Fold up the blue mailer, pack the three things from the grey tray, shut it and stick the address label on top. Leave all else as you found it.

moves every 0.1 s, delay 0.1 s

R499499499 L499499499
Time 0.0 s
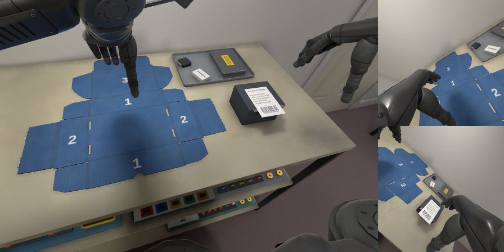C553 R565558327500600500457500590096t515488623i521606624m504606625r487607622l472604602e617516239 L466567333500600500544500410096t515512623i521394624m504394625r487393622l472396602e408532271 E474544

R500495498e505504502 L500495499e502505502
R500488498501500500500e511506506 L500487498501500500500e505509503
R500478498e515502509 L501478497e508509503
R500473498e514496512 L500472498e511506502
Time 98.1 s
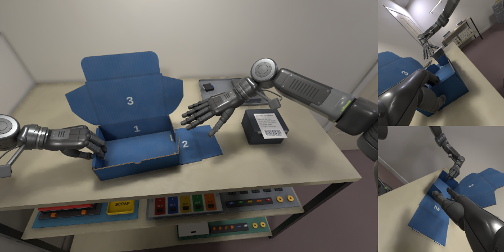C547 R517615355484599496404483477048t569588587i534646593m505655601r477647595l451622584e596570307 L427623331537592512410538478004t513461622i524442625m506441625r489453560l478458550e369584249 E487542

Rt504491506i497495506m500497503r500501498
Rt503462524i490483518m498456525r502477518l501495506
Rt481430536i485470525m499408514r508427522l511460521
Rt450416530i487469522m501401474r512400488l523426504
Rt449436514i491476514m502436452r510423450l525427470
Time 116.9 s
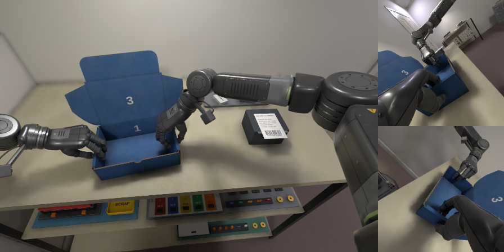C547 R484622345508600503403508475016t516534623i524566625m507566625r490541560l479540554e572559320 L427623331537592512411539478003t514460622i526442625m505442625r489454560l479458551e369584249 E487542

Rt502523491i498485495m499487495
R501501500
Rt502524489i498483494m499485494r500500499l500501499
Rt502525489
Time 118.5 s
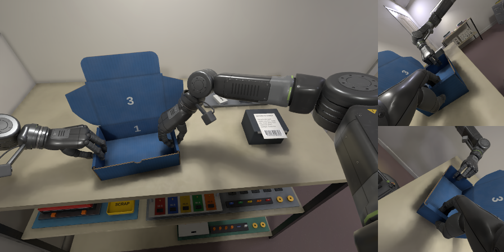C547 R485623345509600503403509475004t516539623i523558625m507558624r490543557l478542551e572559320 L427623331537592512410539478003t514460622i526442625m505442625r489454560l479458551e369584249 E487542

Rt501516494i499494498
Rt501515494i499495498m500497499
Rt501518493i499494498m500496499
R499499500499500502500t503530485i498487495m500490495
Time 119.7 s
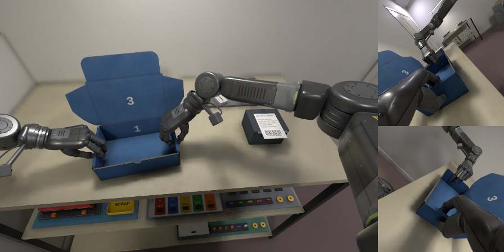C547 R485622345499600501403499475003t517539623i523557625m510557624r490544556l478542551e575563319 L427623331537592512410539479003t514460622i526442625m505442625r489454560l479458551e369584249 E487542

R502501500495500515500t502532483i498485494m496488494r500499499
R503502501494501520500t501528486i499488495m496490495e519525489 L501511497
R503502501494501520500t501525488i499490496m496492496
R503504502495501518500t501523490i499492497m498493497
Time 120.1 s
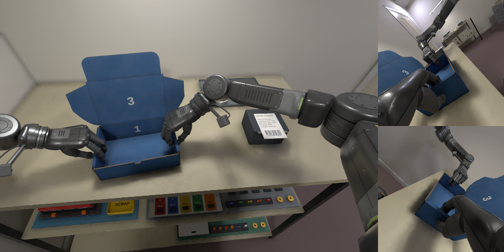C547 R485622345479598495406479475004t517538623i524557625m507557624r490544557l478542551e582571315 L427623331537592512410539478003t513460622i526442625m505442625r489454560l479458551e369584249 E487542

R502507502495501514500t500522490i498493497m499494497
R501512501496501508500t500521491m500495497
R500517501t500520492
R499520501t501517493i498490496m499492495r500499498
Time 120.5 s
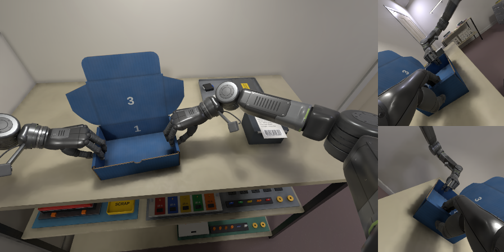C547 R485623346464593492410463476004t517539623i523558625m507558625r490544558l478542551e584577313 L427623331537592512410538478003t513460622i526442625m505442625r489454560l479458551e369584250 E487542

R499523500t500517494m499492496
R499523500t500516494r500499498
Ri499490496
Rr500499498
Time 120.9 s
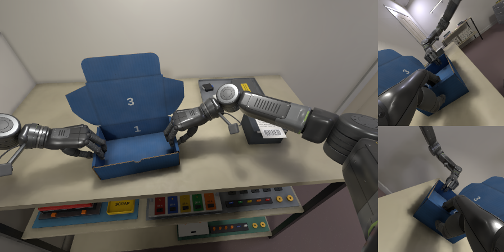C547 R485623346462592493411462475004t517539622i523558625m506558625r490545558l478542551e584578313 L426623332537592511410538478003t513460622i526442625m505442625r489454560l479458551e369584251 E487542

R499521500t500515495
R499517500i498491497
R499512500
R499511500
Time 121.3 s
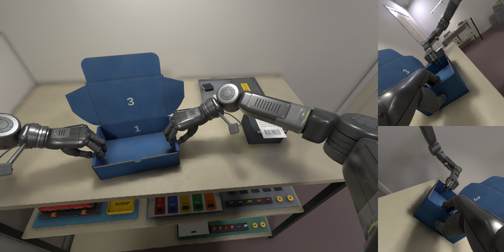C547 R485623346463593493411462476004t517539622i524559625m506558625r489545558l478542551e584578313 L427623332537592511410539478003t513460622i526442625m505442625r489454560l479458551e369584251 E487542

hold
hold
L501511498t506471486i494517493m500516491l500500499
L501512499496502500500t505476489i495514494m500513493
L501515499t505480492i496513495m501511494
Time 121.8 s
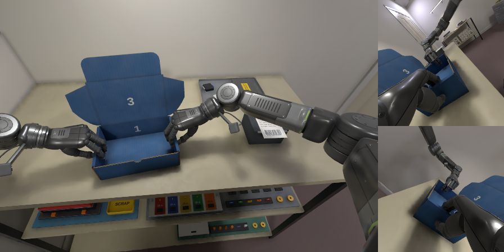C547 R485623346463593492410463476004t517539622i524558625m506558625r489545558l478542551e584578313 L427623331537592511410538478003t513460622i524442625m505441625r489454560l479458551e369584251 E487542

L501518499t504482493i498512495m501510494
L501521499t504484494i498511496m500509495
L501523499t504485495i498510496
Lt504487495
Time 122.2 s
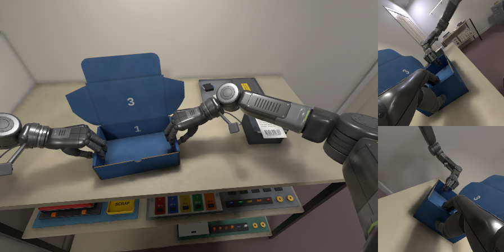C547 R485623346463593492410463476004t517539623i524558625m506558625r489545558l478542551e584578313 L427623332537592512410539479004t513460622i524441626m506441625r489454560l478458550e369584251 E487542

Lt503487496m500508496
Lt503488496i499510497
hold
L501516499t503489496i499509497
L501511499
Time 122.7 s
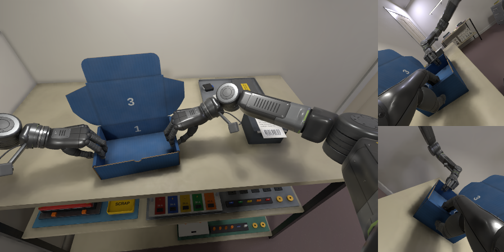C547 R485623347463593492410463476004t517539623i524558625m506558625r489545558l478542551e583578314 L426623332537592512410539480004t514460622i524441626m507441625r489454560l478458550e369584252 E487542

hold
R499511500 L501511499
Lt503489497
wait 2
Lt504482493i497512496m499511495l500500501
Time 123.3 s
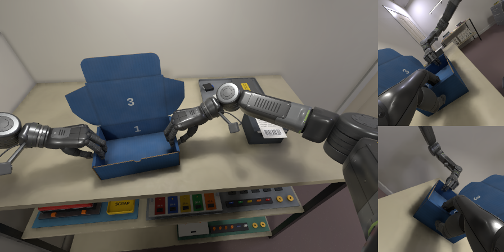C547 R485623346463593492410463476004t517539623i524558625m506558625r489544558l478542551e584578313 L427623332537592510410538479004t513460622i524441626m507441625r489454560l478458551e369584251 E487542

Lt504480492i497513495m499512494
L502514499
L502518499
L502521499
L501523499i498513495
hold
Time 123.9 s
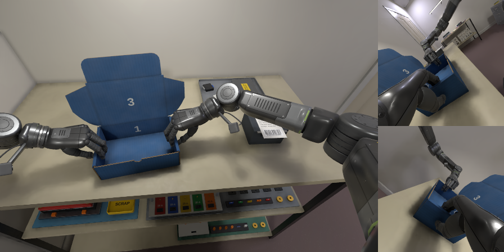C547 R485623346463593492410463476004t517539623i524558625m506558625r489544558l478542551e584578313 L427623332537592511410539479004t513460622i524441626m507441625r489454560l478458551e370584251 E487542

Lt504480492
L502523499
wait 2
L502522499494501504500t504482492m498511494e502500504
L503521499493500508500t504483493i497512495e502496507
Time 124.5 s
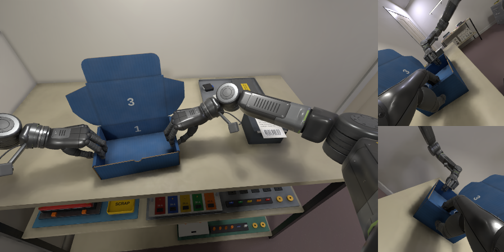C547 R485623347463593492410463476004t517539623i524558625m506558625r489544558l478542551e584578314 L426623332537592512410539480004t514460622i524441626m507441625r489454560l478458551e369585252 E487542

L504520499493500511500t504484494m499510495e502494508
L504519499493500511500r500501499
L503519499493501508500t503485494i498511496r500501499
hold
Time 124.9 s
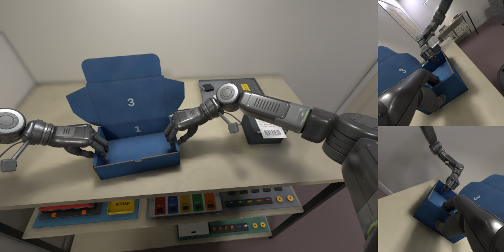C547 R485623347463593492410463476004t517539623i524558625m506558625r489544558l478542551e584578314 L427624333526596510406527478004t514460622i523441625m506441625r489455558l478458551e369581253 E487542

L502520499r500501499
Lt503485494
hold
Lr500501499
hold
R499513499498500499500 L501519498496500499500
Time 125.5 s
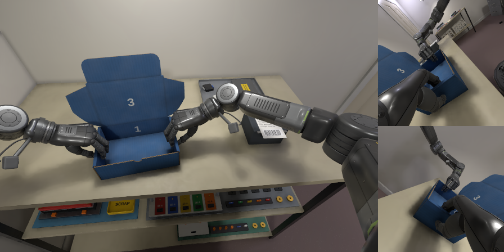C547 R485623347463593492410463476004t517539623i524558625m506558625r490544558l478542551e584578313 L427624333523597509406524478004t514461622i523442625m506442625r489455557l478458551e369580254 E487542

R499516498499501497500 L500516498496500496500
R499518497499502495500t501516494i498490496 L500514498497501494500
R498520497499501492500 L499512498498501492500
R498520497499500491500e493493506 L499510498498500491500
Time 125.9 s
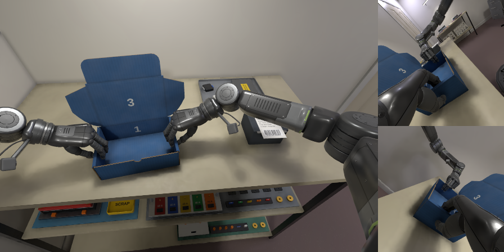C547 R485623346466594495409466477004t517539622i524558625m506559625r490544558l478542551e584577313 L427623332528595509407530479004t514461622i523442625m506442625r489455557l478458551e369581253 E487542

R498520497499500489500 L499509498498500492500
R498519497499500490500 L500509499498500495500
L500509499498500497500
R500517497496499499500
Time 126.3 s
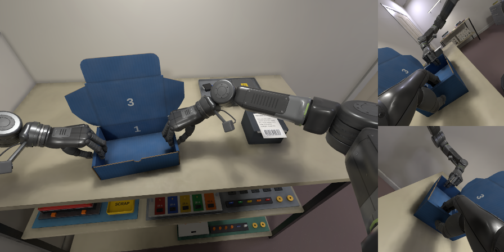C547 R485623346475597498406475477004t517539622i524558625m506559625r490544556l478542551e583571315 L427623332536593510409537479004t513461622i523442625m506442625r489455558l478458551e369583252 E487542

R502512498494499507500
R502510498494499509500
R501509498
hold
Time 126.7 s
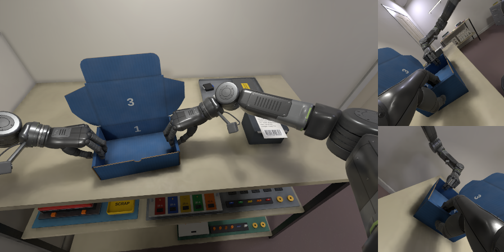C547 R485623345466594494409466477004t517539622i524558625m506559625r490544558l478542551e584575313 L427623331536593510410537479004t513461622i523442625m506442625r489455558l478458551e369583251 E487542

hold
R499506498498500500500t500508497i499495498m500496498r500500499 L500506499498500500500t502492498i499505498m500504498r500501499
R500503498t501500500i501500500m500499500r500500501 L501503499497500501500t500501500i500501500m500501500r500500501
R499501498498500498500t500499500i500501500m500501500r500500501 L501501499497499503500i500499500m500499500r500500501
R499500498499501496500t500498500i500501500m500502500r500499500 L502500499497499505500t500502500i500499500m500499500r500499500
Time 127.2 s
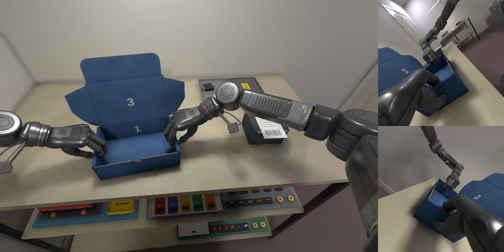C547 R486623345466594493409466477006t516538623i525559626m506559626r490544558l478542551e585575312 L427623331534594508409535479006t513462622i523441626m507441626r489455558l478458551e369582251 E487542

R499500498500500495500t500498500i499502500m500502499r500500499 L502500499497500505500t500502500i500498499m500498499r500499500
R499500498501500494500t500498500i500503500m500503500 L502500499498500505500t500503500i500498499m500498499r500501500
R499500498501500494500t500490501i500509500m500508500r500499502l501498502 L502500499498500505500t501511501i500491500m500491500r500501502l500501501
R499498498501500495500t499483501i500514500m500513500r500496505l500499503 L502498499498500505500t501516501i500486500m500486500r500503504l501503503
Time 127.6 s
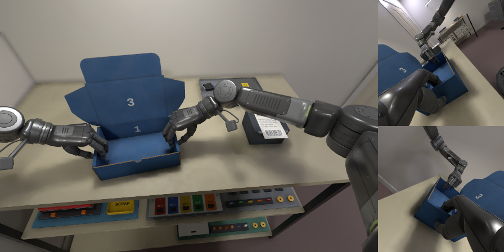C547 R486623345473596494407472477012t516535623i524562626m506562625r490544557l478542551e584572314 L427623330527596506407528478012t513465622i523438625m507438625r489455558l478458551e370580252 E487542

R499489498502500494500t499479501i500517500m500517500r500498506l501498506 L502489499498501507500t501520501i500483500m500483500r501505507l501502505
R499479499502500492500t499479501i500517500m500518500r500499503l500500504e494476507 L502479500498500509500t501520501i500482500m500483500r501504507e499482508
R500473499503500490500t500480501i500517500m500518500r500499503l500500502 L501473500498500510500t501520501i500482500m500483500r500500503l500500502e499478509
R502475499502500490500t500481500i500517500m500518500r500499503l500500502 L499474499498500509500t501519500i500483500m500482500r500500502l500500502
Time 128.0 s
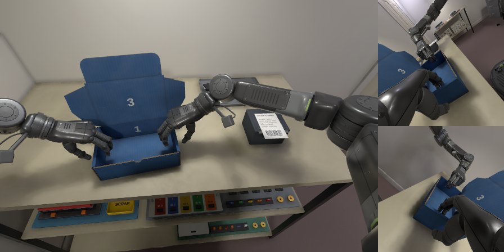C547 R485619344481598496405480477051t515514624i524580626m506580625r490541563l478540556e583567315 L428619330519598504405519477050t514485624i523420625m507420625r490460564l479461556e369577253 E487542

R503477500t500482499i499514500m500518500r500500502 L498477499t500519499i500486500m500482500
R500480499500502497500t500486498i500514499m500515500r500500501 L494480499500499501500t500515498i500487499m500485500l500500502
R478486495500512497500l501500501 L475490499502495493500t500509499
R453492488500523494500i500505499e470472511 L455498499505491485500i500495499l500500502
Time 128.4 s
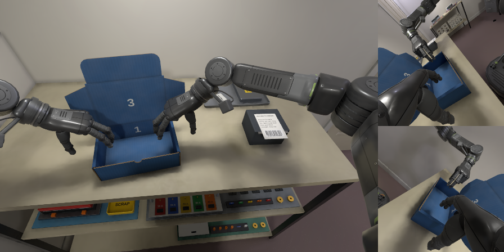C547 R485609344491600498403490480096t515490623i524603625m506604626r490541566l478540558e579557317 L425609330512599503404512476096t515510623i523397625m507396626r490460566l478461558e368571253 E487542

R439502485501529493500e454466514 L441505499507488481500
R441513486501529493500l500499501e446468512 L439505500508488480500
R461535490500519496500e458491508 L443505508507488481500
R485552496500508499500e476516505 L452503518506490485500
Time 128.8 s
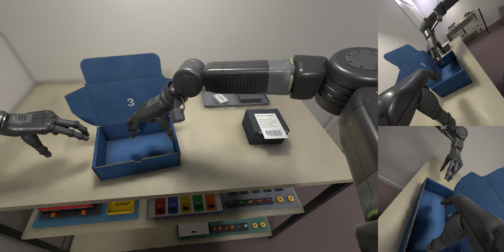C547 R464612340500600500401500516096t515488623i524606624m506606626r490540566l479539559e562547322 L404610331536592515415539464096t515512623i523394624m507394625r490460566l478461560e365576242 E487542

R501552500e490525503 L467502535504494491500
R504539500 L483500547
R501524500 L508498546
R500520499 L528498535499500501500
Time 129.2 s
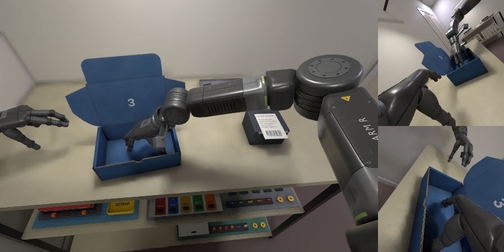C547 R462630339500600500402500520096t515488623i524606624m507606625r490540566l478539560e558555323 L391611346546586523424551460096t515512623i523394624m507394625r490460566l478461560e373579257 E487542

R502516498 L529499511
L517499489e490502483
Rm499504501 L510499475499499502500e480499468
L513497473498498504500i501500500e480495465
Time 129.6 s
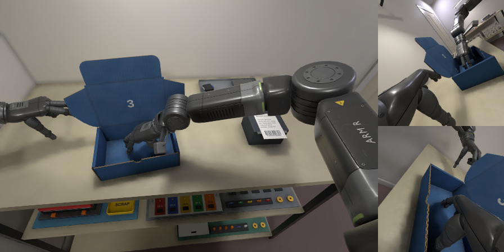C547 R461631340497600502402497520096t515487623i524606624m507603624r490540566l478539560e558556323 L400611349544587522423550459096t515512623i523394624m507394625r490460566l478461560e370579255 E487542

Rm499506502 L521495474496493507500e480489463
L529492476494487510500
Rt501502501m499508502 L535492480491483512500
Rm499509501 L537491487491482512500i503497499
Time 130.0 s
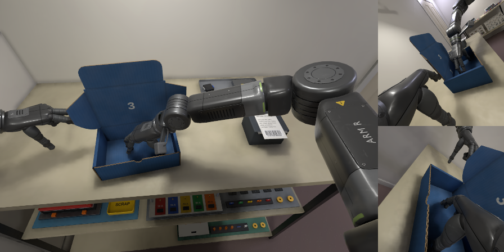C547 R461631340496600502402496520096t515487622i524606624m506602625r490540566l478539560e559557324 L408609339532592521425538446096t515512623i522396625m507394625r490460566l478461560e363573242 E487542

Rt501502501 L535493495492481510500i504497499
R503515499m500510500 L531494501494481507500i504496499
Rt502502500 L523495504496484504500
Rm500511499 L514496503497488502500i502497498m500499500
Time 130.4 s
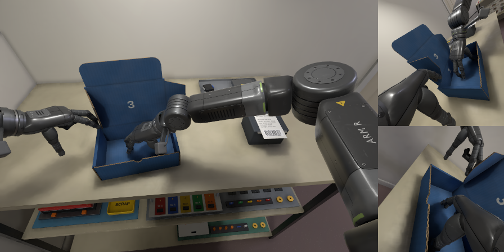C547 R461631341496600502402496520096t514488623i524606624m506603626r490540566l478539560e558556324 L420607336515597517438523425096t515512623i525395624m506395626r490460566l478461560e362567243 E487542

L495496492498497501500i501497498
Rm499511499 L479494478499505501500
Rm499507500 L485489461498514502500i499496498m500498499
Rm499504500 L506486449495520504500i499497499
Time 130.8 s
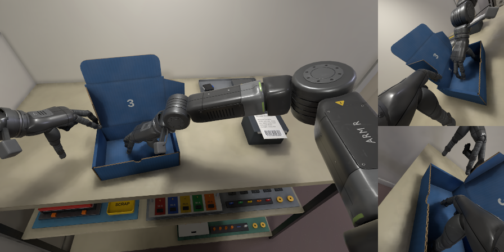C547 R461631340498600501402497520096t515487622i524606624m506612624r490540566l478539560e558556323 L416605330513598515439520423096t515513623i526396625m506394626r490460566l478461560e360564235 E487542

Rt502504501m499500501 L514488462495516504500i499498499
Rt502505501m500497502 L508494484m500501500
Rm500495502 L502499499499502501500
Rm500493502
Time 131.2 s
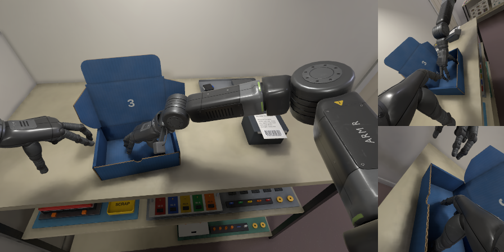C547 R461631341498600501402498520096t515487622i524606624m506616624r490540566l478539560e557556324 L420601317511599509426514434096t515512623i524397625m506393625r490460566l478461560e359563232 E487542

Rm500491502
Rm500489503 Li500496499
Rt502505501m500488503
Rm500486503
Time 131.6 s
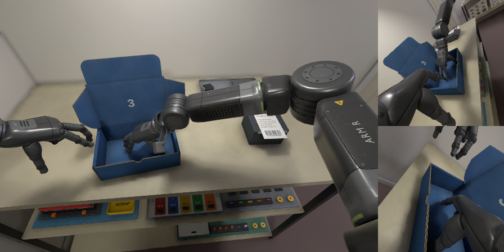C547 R461631340498600501402498520096t515487622i524606624m506615624r490540566l478539560e558556324 L420601318511599509426514434096t515512623i524396625m506394625r490460566l478461560e359563232 E487542

R504498498m500484503
R504475498i500501500m500483504e505482499
R503452500t501502501m501484503
R503437500500500500500t499498500m501500500
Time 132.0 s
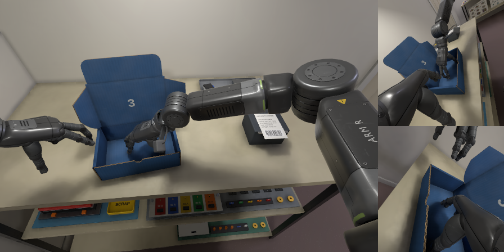C547 R462625339500600500402500520096t517491623i524605624m506600627r490540566l478539560e560550322 L420601317511599508426514434096t515512623i524394624m506394625r490460566l478461560e359563231 E487542

R517447500500499502500t499497500m500507499
R537464504501497505500t499497500e545491489
R554481508501496508500m500505499e559506484 L516502508499501501500e503499517
R561489509501495510500e564516478 L537506523497502503500e511502545
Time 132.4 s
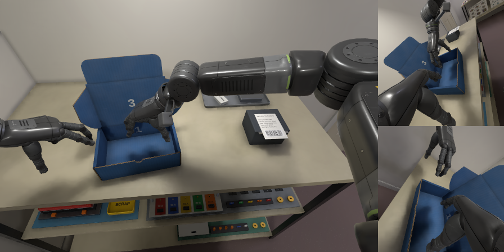C547 R471607341495600501402495517096t516488623i523605625m506605626r490540566l478539560e576546319 L420601317511599509426514434096t515512623i524394624m506394625r490460566l478461560e360563233 E487542

R562497511501495511500e561524474 L553508533496503505500e520504564
R561500516501495512500 L557510536495503506500e528504569
R558506522501494515500 L553515533496502506500
R554510529501493519500 L547523529497502505500
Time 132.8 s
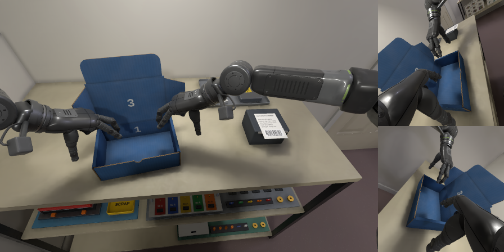C547 R494605346479598502403479510096t516488623i523605625m507606626r490540566l478539560e598557307 L440605330505600502422505437096t515512623i524394624m506394625r490460566l478461560e369564259 E487542

R548515536501493521500 L534538519498501503500
R541514542502494520500 L516553509
R525509548502496515500 L503554501e506523502
R504503554 L498541498
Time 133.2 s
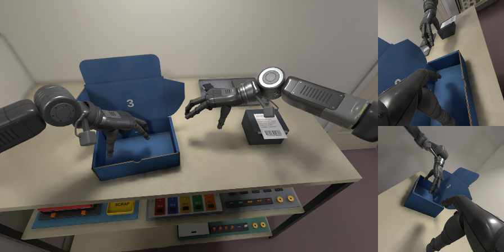C547 R510610359456590501410456503096t516488623i523605625m507606626r490540566l478539560e601570302 L451619337500600499422499438096t515512623i524394624m506394625r490460566l478461560e376570268 E487542

R479499545 L498526498
R460498529 L499521498
R463498505 L499515498
R482498487 L498514497m500498501
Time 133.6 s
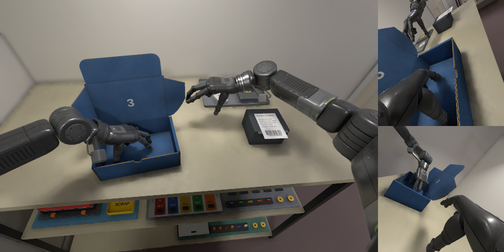C547 R506610377449586500414449501096t516488623i523605625m507606626r490540566l478539560e586575312 L451630337502600501422502438096t515513623i524394624m507396624r490460566l478461560e377575267 E487542

R499499476 Lm499497502
R501498471500501497500
R495496468499505493500 Lt500498501m499496502
R487493465499511488500i502502499 L498514497m499495502
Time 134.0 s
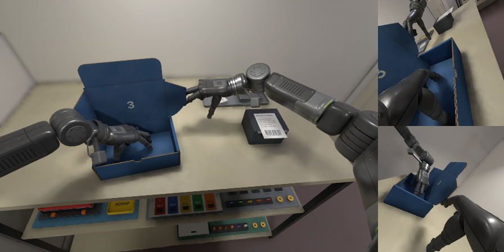C547 R502610368452588501412452502096t516488623i522604625m507606626r490540566l478539560e593573308 L451631338503600502422503438096t515514622i524394624m507396624r490460566l478461560e377575267 E487542

R484493469499514488500i503503499e518466494 Lt501497501m499494502
R483494477499512490500i504505499
R484495485498510492500i504506498 Lt501497501m499493501
R484495488498509492500i504506498 Lt501497501m499493501
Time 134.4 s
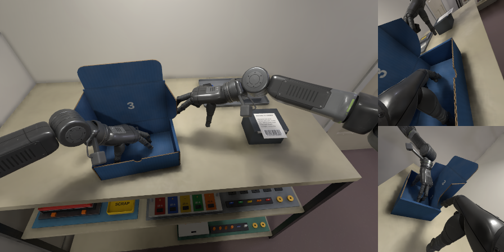C547 R497608358467594507408466519096t515488623i522603625m507606626r490540566l478539560e597561308 L451631338503600503422504438096t515513623i524394624m507396626r490460566l478461560e377576267 E487542

R485496491499509494500i504505498 Lm499492500
R485496493499509495500
R486497495499509496500i502503499 Lm499491500
R486498496498510496500
